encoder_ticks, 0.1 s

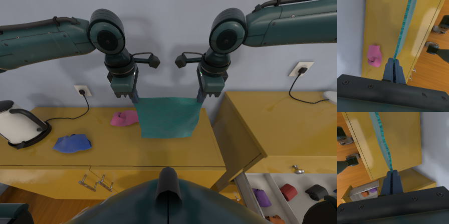R joints 127 35 -110 113 104 -77 -17, 437 -114 561, 26 1 -96, 96 0 26, 3. L joints 109 38 -89 113 95 -91 -14, 436 117 559, 26 -1 -97, -97 -1 -26, 3. Torso joints 428. Base. Head 0 43. Camera 112 0 798, 73 0 -68, 0 -100 0
3494,2446,799,3330,3234,1176,1855,3,3291,2480,1033,3333,3124,1009,1888,3,428,0,0,2048,2047,2538

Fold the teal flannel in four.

3494,2445,799,3330,3234,1175,1854,0,3292,2480,1032,3333,3124,1009,1890,0,428,0,0,2048,2048,2538
